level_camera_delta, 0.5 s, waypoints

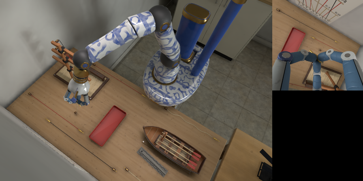R -229 826 370, -24 93 -28, -81 -4 59, 6, tips 0 -11 131, 9 4 132, -11 4 131. Base. Camera 1152, 5 88 47, 100 -6 0

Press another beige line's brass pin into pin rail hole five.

R514424489501503518494t500500500i494499497m506499497 B500500500
